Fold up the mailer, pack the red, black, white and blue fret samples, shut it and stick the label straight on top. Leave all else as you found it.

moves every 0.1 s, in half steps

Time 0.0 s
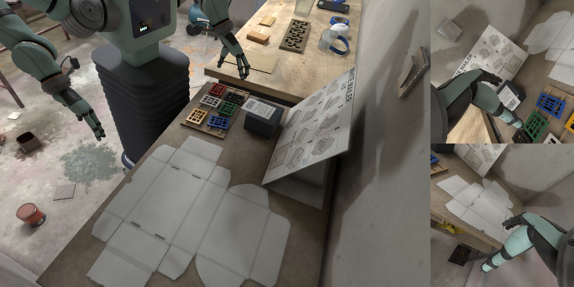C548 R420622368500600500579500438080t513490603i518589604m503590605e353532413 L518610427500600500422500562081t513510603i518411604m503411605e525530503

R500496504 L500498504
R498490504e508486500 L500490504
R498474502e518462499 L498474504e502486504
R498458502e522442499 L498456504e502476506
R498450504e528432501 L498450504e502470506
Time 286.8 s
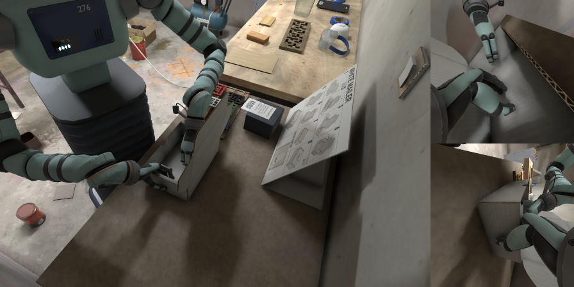C548 R470659344555579474543500590007t513540602i517559604m504560603e369633350 L486663375505600498521501598030t512483605i518441605m504439605e505616470

R502498506500498498500 Li500497500
Lt501495499
R504500508
R504504508 Lt502495500
R502506506 Li501497501
R504508506
R504510506 Lt502495500
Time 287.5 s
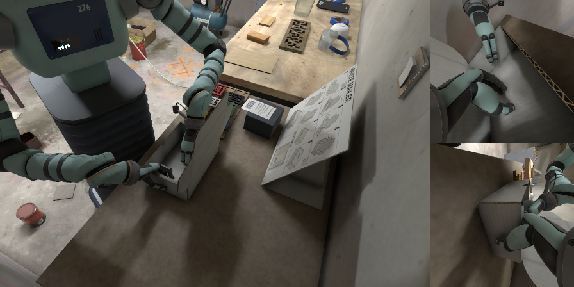C548 R470659344555579474543500590007t512539602i517558604m504559603e369633350 L486663375505600498521501598030t512482604i518440605m504439605e505616470

R504510506t506529481m500499500
R504510506i500485495m500498499
hold
hold
Ri500486496
Rt506529480m500498500
Lt502495500i500497501
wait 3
R504514504t506527483i500488497m500499500 Li501497501
R502518502t505523486i500491498m500501500e501508514
R502522502t504520489i500493499m500502501
R504526502t504518491i500495499
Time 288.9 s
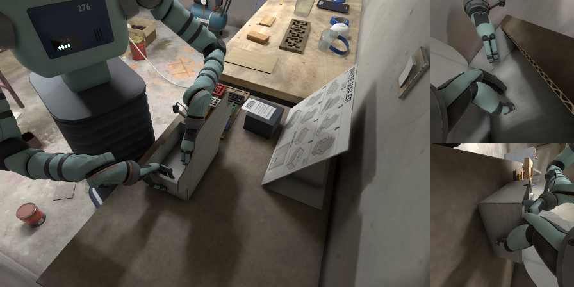C548 R470659344555580474543500590008t511539602i517558604m503560603e370634351 L486663375505600498521501598029t512481605i518439606m504439605e504616470

Rt504517492i501496499m500502501
Rt505516492i501497499m500502500 Lt502497500
R504524500t505515493m500502500
Ri500498500
Rt505514494m500501500 Lt503498500i501498500
R504526500i500499500
R504530500
hold
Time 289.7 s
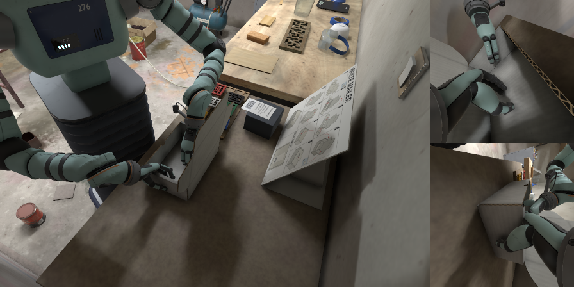C548 R470660345554581475543500590011t510537603i517558604m503563604e370634350 L486663376506600498520501598029t512481604i518439605m504439605e504616470

R504528498 Lt503499500
Rm500501500 Li501499500
hold
Lt503500500
hold
R504528498t505514494 Li501500501
R504530498 Lt503500501
hold
R504532498
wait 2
R504524498t507523488i500492498m500496499
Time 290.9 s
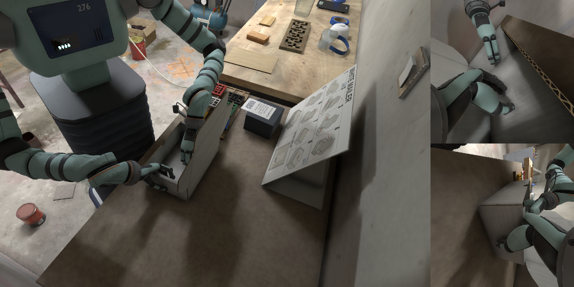C548 R470660345553581475543500590012t509537603i517558604m503564604e370633350 L486663375506600497520502598029t512481604i518439606m504439605e504616470

R506518498t509531480i500486495m500493498 Lt503501501
R506512500t509531480
R506506502t508534479i499484494m500493498
R506500502500494492500t508534479 Lt503500500i500499500
R506496504504492490500 Lt503500500
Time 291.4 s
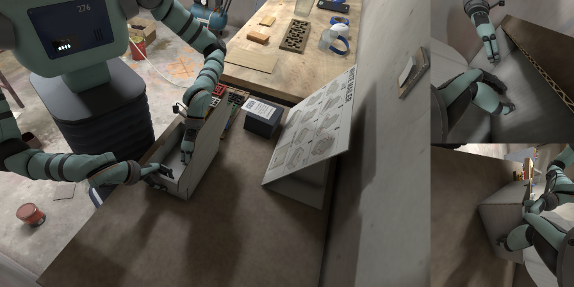C548 R470660345554580475543500590005t511538603i517555604m503557602e370633350 L486663375506600498521501598030t513483605i518440606m504439605e505616470

R506494504508490490500t507534478m500497500
R504492504512488492500t506534477i501488496 Li500498500
R504492504514486491500t505535476 Li500497500
R504492504516486489500 Lt503498500
R502492506514486489500t504534477i499487495
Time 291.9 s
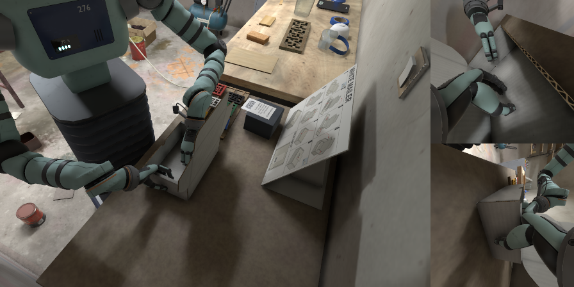C548 R470659344559579486535490593004t514539604i519555604m503556603e370632348 L486663375505600499521500598031t513484604i518441605m504439605e505616469

R502490506512488490500
R502490506510490492500 Li500496501
Rt503535476 Lt503497501
R500492506506494494500i499488496
Rt502536476m501498499 Lt502497501
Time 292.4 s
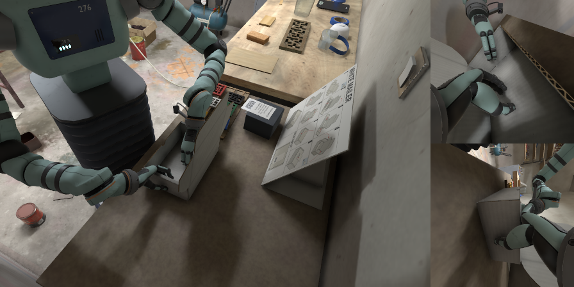C548 R471659344562578492531485594004t514538604i518554603m503556603e371632348 L486663375505600498521500598030t513482605i518440605m504439605e505616470

hold
Li499497501
Lt502498500
hold
R500492506504494496500t501534477i500490496m500499499
R500492506498500498500t500532480i500491498m500501500
R500494508492504500500t499530481i500493498
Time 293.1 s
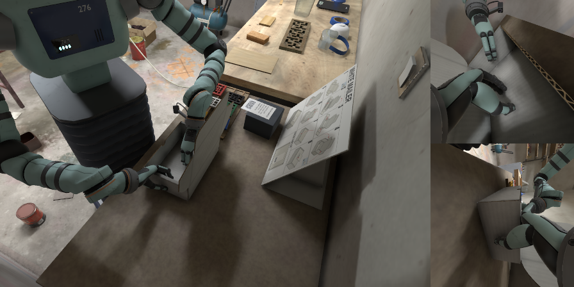C548 R470659344561579488534488593005t513539604i517555604m504557603e370632348 L486663375505600498521501598031t513483605i517440605m504439605e505616470

R502498508488508502500t498528483i500493498
R502502510486510505500t498526484 Li500496500
R504506510488508502500t498524486 Lt502496499
R504510510490506502500t499522487 Li501496500
R504514508494504500500 Li501496501
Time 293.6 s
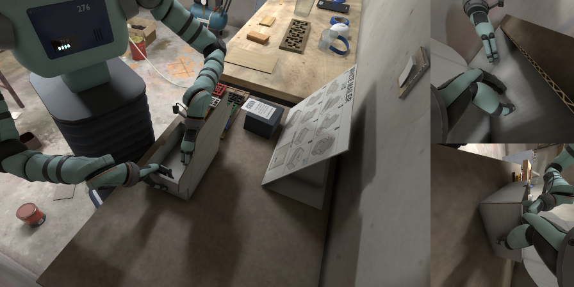C548 R470659344555580476541498591004t510541603i517557604m504558603e369633349 L486663375506600498521500598031t512483604i517440605m504439605e505616469

R504518506496502498500t506522488m500499500 Lt503496500
R504522506
R504524506 Lt503495500
R504526504i500492498
Li502496501
hold
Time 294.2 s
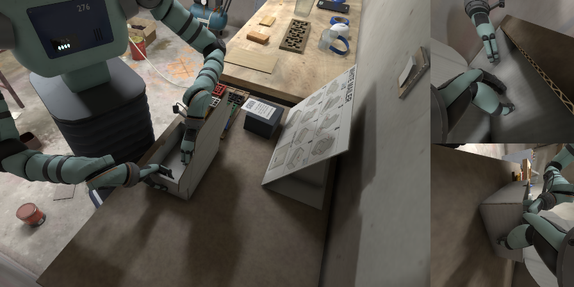C548 R470660344555580476542498591004t510541603i517557604m504559604e370633349 L486663375506600497521501598030t512482604i517439605m504439605e504616470

hold
R506516506t503511495i500496499m500499500 L496502504500492500500t503503500i502490500m500494500
R506508508t501500500i500499500m500499500 L492486506500486500500t503510500i502483499m500488500
R506500508t500499500i500501500m500501500 L492454504498490498500t502520500i502476498m500484500
R504494508t500499500i500502500m500502500 L494426504498494498500t499517500i499487499m500486500
